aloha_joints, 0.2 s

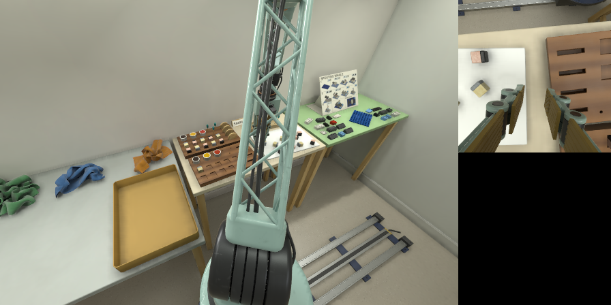R joints 77 37 111 1 33 -24, 198 -689 112, 1 2 -100, 81 59 2, 37. Torso joints 102. Base. Camera 15 134 738, 31 -68 -67, -91 -41 0
[1.338, 0.641, 1.936, 0.026, 0.578, -0.423, 0.21, 0.102, 0.000, 0.000, 0.000]

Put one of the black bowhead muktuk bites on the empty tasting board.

[1.404, 0.684, 1.833, -0.001, 0.626, -0.418, 0.21, 0.102, 0.000, 0.000, 0.000]
